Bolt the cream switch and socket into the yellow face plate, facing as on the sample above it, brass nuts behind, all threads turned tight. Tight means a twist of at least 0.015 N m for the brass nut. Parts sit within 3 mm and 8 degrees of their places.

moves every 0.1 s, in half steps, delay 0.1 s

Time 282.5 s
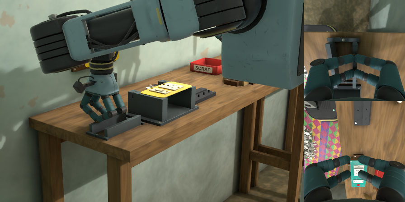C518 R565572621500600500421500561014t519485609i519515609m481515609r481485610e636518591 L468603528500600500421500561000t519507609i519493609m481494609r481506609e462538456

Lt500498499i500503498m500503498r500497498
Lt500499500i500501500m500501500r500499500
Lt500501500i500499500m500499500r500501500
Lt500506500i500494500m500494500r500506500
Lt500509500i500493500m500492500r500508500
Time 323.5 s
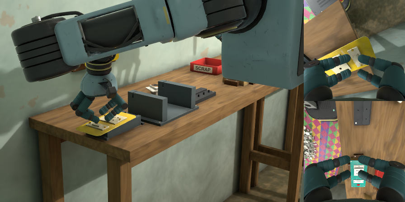C518 R565572621500600500421500561014t519485609i519515609m481515609r481485610e636518591 L467599515494599512426504433013t519514609i519485610m481486609r481515609e460536437

L501502488498434496500
L502502490499446498500
L501502493499452498500
L505500496499456498500e511530475
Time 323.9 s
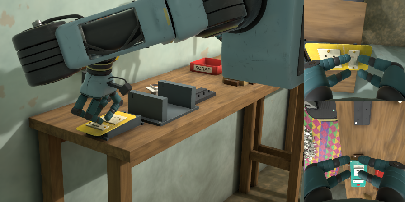C518 R565572621500600500421500561014t519485609i519515609m481515609r481485610e636518591 L466599513492599509453504412013t519514609i519485610m481486609r481515609e461538437

L504502494499462498500e526562474
L502502495499474498500
Le518536472
hold
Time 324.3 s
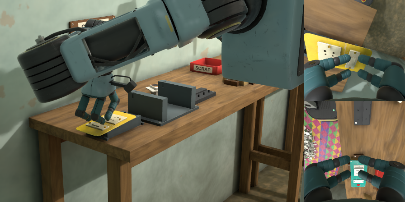C518 R565572621500600500421500561014t519485609i519515609m481515609r481485610e636518591 L467599512492599507468504405013t519514609i519485610m481486609r481515609e464546436

hold
hold
hold
hold
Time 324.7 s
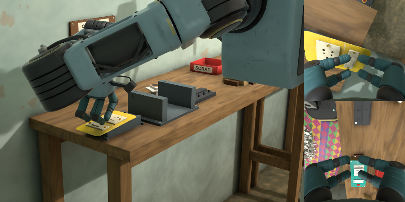C518 R565572621500600500421500561014t519485609i519515609m481515609r481485610e636518591 L466599512492599507469504405013t519514609i519485610m481486609r481515609e464547436

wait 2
L503510503504498498500
L503516503506498499500
L503520503
L503518501504500498500
hold
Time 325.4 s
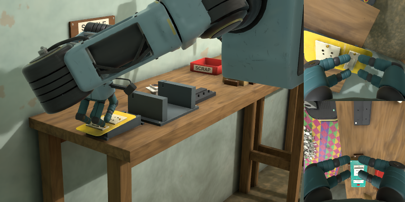C518 R565572621500600500421500561014t519485609i519515609m481515609r481485610e636518591 L466601512492599509470507405013t519514609i519485610m481486609r481515609e465548435

hold
hold
hold
hold
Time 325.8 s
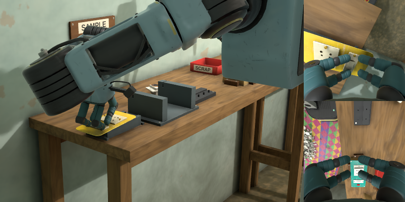C518 R565572621500600500421500561014t519485609i519515609m481515609r481485610e636518591 L466602512493599510470507405013t519514609i519485609m481486609r481515609e465548434

hold
hold
hold
hold
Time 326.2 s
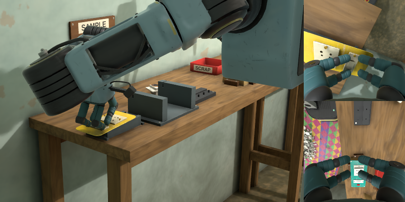C518 R565572621500600500421500561014t519485609i519515609m481515609r481485610e636518591 L466602512493599510470507405013t519514609i519485609m481486609r481515609e465548434

hold
hold
hold
hold
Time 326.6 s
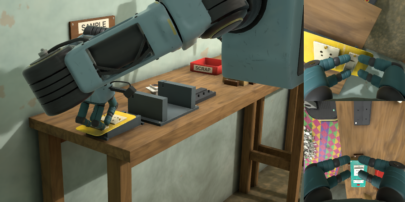C518 R565572621500600500421500561014t519485609i519515609m481515609r481485610e636518591 L466602512493599510470507405013t519514609i519485609m481486609r481515609e465548434

hold
hold
hold
hold
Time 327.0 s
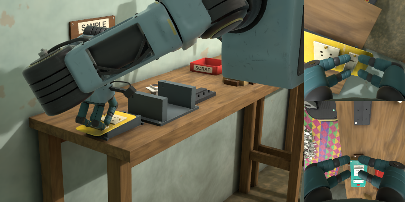C518 R565572621500600500421500561014t519485609i519515609m481515609r481485610e636518591 L466602512493599510470507405013t519514609i519485609m481486609r481515609e465548434

hold
hold
L503502503t500498500i500503499m500502500r500498500
Lt500495500i500505499m500505500r500495500
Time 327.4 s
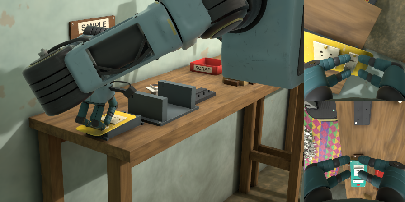C518 R565572621500600500421500561014t519485609i519515609m481515609r481485610e636518591 L466602513493599510470507405011t519513609i519486609m481486609r481514609e465548434

Li500505500
Lt500495500i500505500m500505500r500495500
Lt500495500i500505500m500505500r500495500
Lt500495500i500505500m500505500r500495500
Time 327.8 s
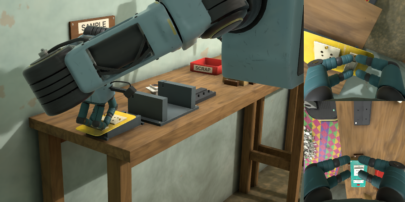C518 R565572621500600500421500561014t519485609i519515609m481515609r481485610e636518591 L467602513493599510470507405000t519507609i519492609m481492609r481508609e465548434

Li500505500m500505500r500495500
Lt500497498i500505496m500505496r500495496
L503504503t500494494i500511490m500511490r500489490
L506504504t500490490i500515484m500515484r500485484
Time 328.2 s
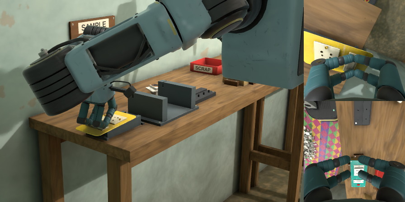C518 R565572621500600500421500561014t519485609i519515609m481515609r481485610e636518591 L466602513493599510470507405000t519506609i519493609m481494608r481506608e465548434

Lr500486486
Lt500489491i500516485m500515486r500485487
Lm500515487
L503504503t500490492
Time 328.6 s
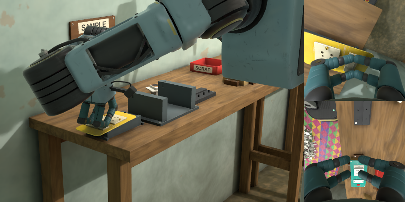C518 R565572621500600500421500561014t519485609i519515609m481515609r481485610e636518591 L467602513493599510470507405000t519506608i519493609m481495607r481505607e465548434

hold
hold
hold
hold
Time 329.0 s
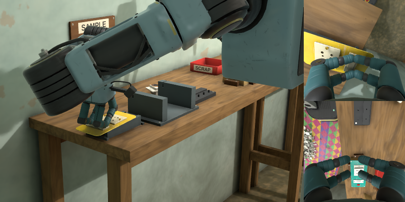C518 R565572621500600500421500561014t519485609i519515609m481515609r481485610e636518591 L467602513493599510469507405000t519506608i519493609m481495607r481505607e465548435

L503504503499508503500
L508504509498548505500
L512502517495594509500
L518502521495630513500
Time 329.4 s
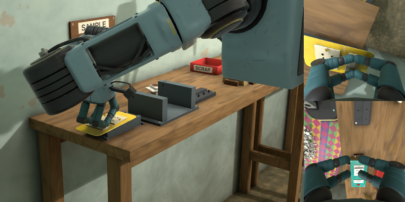C518 R565572621500600500421500561014t519485609i519515609m481515609r481485610e636518591 L468602514494599511443505418000t519506608i519494609m481495607r481505607e465548435

L521502519494648516500
L526502515496654517500
L529502511499656518500
L528504505503658516500e491472465
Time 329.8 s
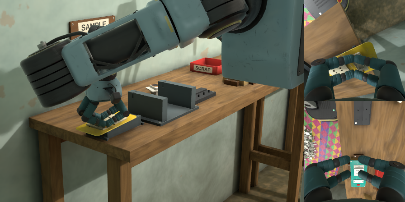C518 R565572621500600500421500561014t519485609i519515609m481515609r481485610e636518591 L471602516495599514401496489000t519506608i519494609m481495607r481505607e463545437

L529504501504658514500e491470458
L528504494505658511500i500516484
L524504490505658507500
L520504485503658503500
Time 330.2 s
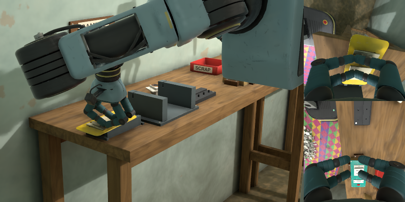C518 R565572621500600500421500561014t519485609i519515609m481515609r481485610e636518591 L475602515504598517428491569000t519506608i519494608m481495607r481505607e462541434

L516504482501658502500
L511504480499658503500
L508504479495658504500
L502504480492658506500
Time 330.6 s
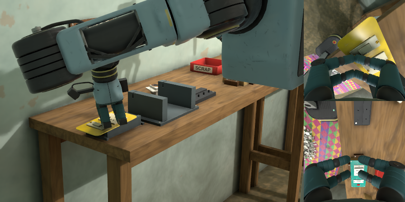C518 R565572621500600500421500561014t519485609i519515609m481515609r481485610e636518591 L476602511512599510495491599000t519506608i519494608m481495607r481505607e461539434

L497504479491658508500
L492504482490660511500e493478510
L489504485492652512500e493476505
L492504491493610510500
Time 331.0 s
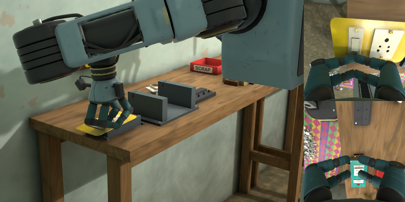C518 R565572621500600500421500561014t519485609i519515609m481515609r481485610e636518591 L475602508508600495573497568000t519506609i519494608m481495607r481505607e460536439

L496502495496564506500
hold
hold
hold
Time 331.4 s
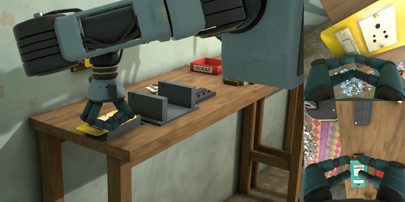C518 R565572621500600500421500561014t519485609i519515609m481515609r481485610e636518591 L474602507504600492589500546000t519506609i519494608m481495607r481505607e460535440

Lt500489491i500515487
hold
hold
hold
L503502501t500494496i500508494m500508494r500492494
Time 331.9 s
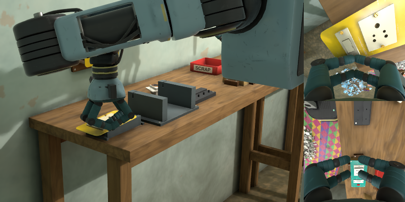C518 R565572621500600500421500561014t519485609i519515609m481515609r481485610e636518591 L474602507504600492589500546000t519506609i519494608m481495607r481505607e460535441

L501500497499498498500t500500499i500500499m500501500r500500499
L502496499499484498500t500502500i500498500m500498500r500502500
L504490500501472497500t500507500i500493500m500493500r500506500
L505492502501474497500t500508501m500492500r500507501
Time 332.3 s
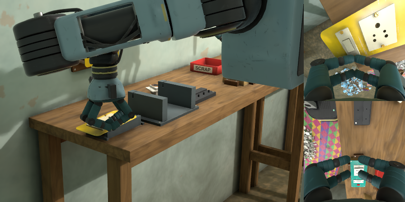C518 R565572621500600500421500561014t519485609i519515609m481515609r481485610e636518591 L474601507505600492587500549000t519507608i519493608m481494608r481507608e460535440

Li500494501
L503498501499492498500
Lr500502501
hold
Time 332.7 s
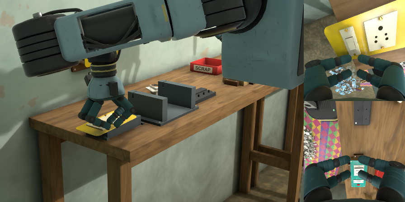C518 R565572621500600500421500561014t519485609i519515609m481515609r481485610e636518591 L474600507507599493582499557012t519514609i519486609m481487609r481513609e460535439

Lr500501500
L503502503500492500500
L508502508503456497500
L510502513503412492500
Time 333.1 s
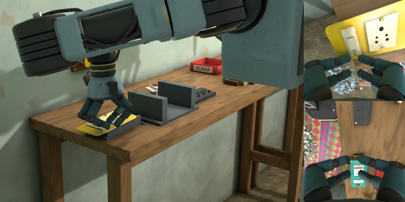C518 R565572621500600500421500561014t519485609i519515609m481515609r481485610e636518591 L474600507508599493578498563012t519514609i519486609m481486609r481514609e460535439

L512500519507378490500
L511502519509362490500
L508500523509356492500
L506500524508354492500
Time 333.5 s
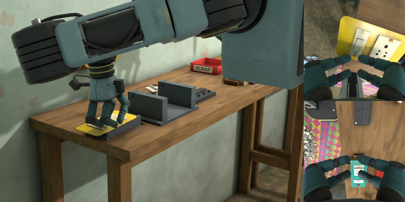C518 R565572621500600500421500561014t519485609i519515609m481515609r481485610e636518591 L476600510513599506518492598012t519514609i519486609m481486609r481514609e461537435

L500500524507354495500
L497500523505354496500e505502467
L492502521501352497500
L488502518498352496500
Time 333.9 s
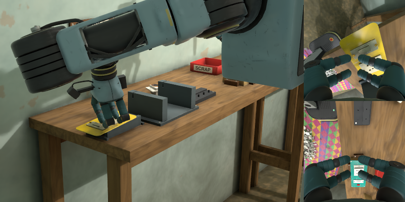C518 R565572621500600500421500561014t519485609i519515609m481515609r481485610e636518591 L474600514504598517433490573012t519514609i519486609m481486609r481514609e461539433

L485502515498352495500
L483502512497354493500
L481502506497354488500
L479502503497354488500
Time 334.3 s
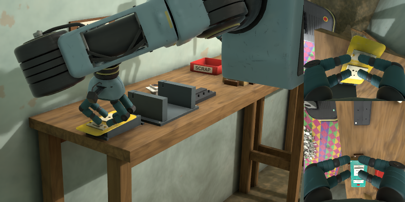C518 R565572621500600500421500561014t519485609i519515609m481515609r481485610e636518591 L471600516496599515400495501012t519514609i519486609m481486609r481514609e462542435

L480502498498352486500
L480502494500352485500e506510478
L484502488504352485500e506508469
L487502486505360487500
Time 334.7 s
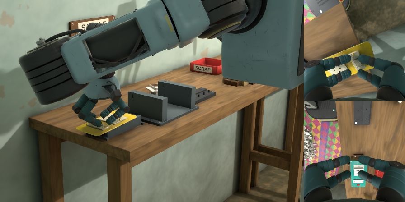C518 R565572621500600500421500561014t519485609i519515609m481515609r481485610e636518591 L468600514494599511424502435012t519514609i519486609m481486609r481514609e463545436

L493508488507388490500
L496512491504422494500
L500512496503456497500
hold
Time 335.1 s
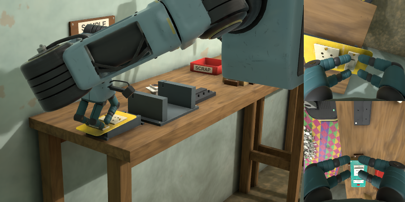C518 R565572621500600500421500561014t519485609i519515609m481515609r481485610e636518591 L466602512493599510467507406012t519514609i519486609m481486609r481514609e464547434

hold
hold
hold
hold
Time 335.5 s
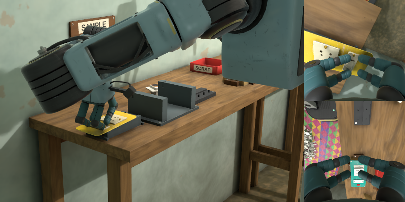C518 R565572621500600500421500561014t519485609i519515609m481515609r481485610e636518591 L466602512493599510469507405012t519514609i519486609m481486609r481514609e464547434

L503502501
hold
hold
hold
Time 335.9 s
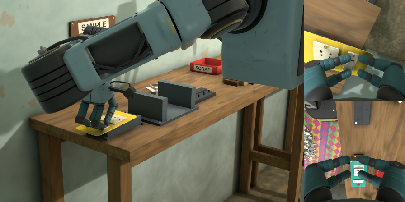C518 R565572621500600500421500561014t519485609i519515609m481515609r481485610e636518591 L466602512493599510469507405012t519514609i519486609m481486609r481514609e464547434

hold
hold
hold
Lt500501500
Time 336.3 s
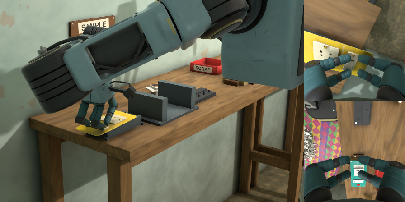C518 R565572621500600500421500561014t519485609i519515609m481515609r481485610e636518591 L466602512493599510469507405012t519514609i519486609m481486609r481514609e464547434

hold
hold
hold
hold
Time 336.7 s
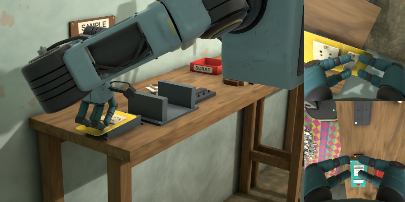C518 R565572621500600500421500561014t519485609i519515609m481515609r481485610e636518591 L466602512493599510469507405013t519515609i519486609m481486609r481514609e464547434

Lt500499500i500499500
hold
Lt500495500i500505500m500504500r500495500
L503502503i500505500
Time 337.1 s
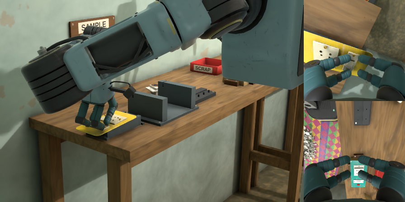C518 R565572621500600500421500561014t519485609i519515609m481515609r481485610e636518591 L466602512493599510469507405010t519513609i519487609m481487609r481513609e464547434

L504502505t500501500m500504500
L505502507t500501499i500505500m500504500r500495500
Li500505500m500504500r500495500
Li500505500m500504500r500495500
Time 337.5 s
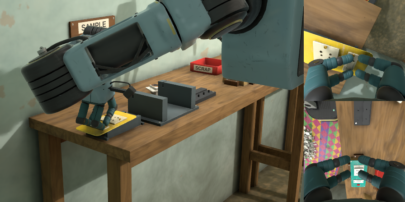C518 R565572621500600500421500561014t519485609i519515609m481515609r481485610e636518591 L466602513493599510469507405006t519515609i519492609m481491609r481508609e464547435

Lm500504500
Lt500495497i500505496m500505496r500495496
Lt500490493i500511490m500511490r500489489
Lt500487490i500515485m500515485r500484484
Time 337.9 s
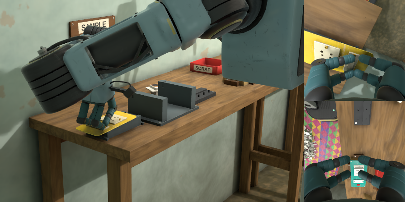C518 R565572621500600500421500561014t519485609i519515609m481515609r481485610e636518591 L466602513493599510469507405005t519515609i519494608m481494608r481505608e464547435

L506502504r500486486
Lt500487491i500515486r500486487
Lt500491494i500512490m500515488r500485487
hold
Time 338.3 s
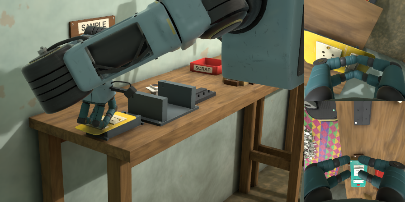C518 R565572621500600500421500561014t519485609i519515609m481515609r481485610e636518591 L467602513493599510469507405000t519511606i519498605m481495607r481504607e464547435

R503502501 L503500501
Lt500490493m500515487
hold
hold
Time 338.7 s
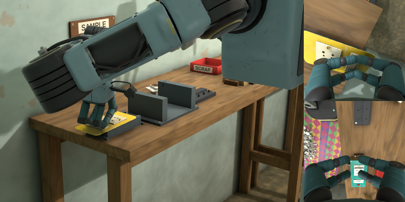C518 R565572621500600500421500561014t519485609i519515609m481515609r481485610e636518591 L467602513493599510469507405000t519510607i519498606m481495607r481504608e464547435

hold
hold
hold
L502502499t500494495i500508493m500510492r500490492
L500500496t500499499i500501499m500502499r500498499
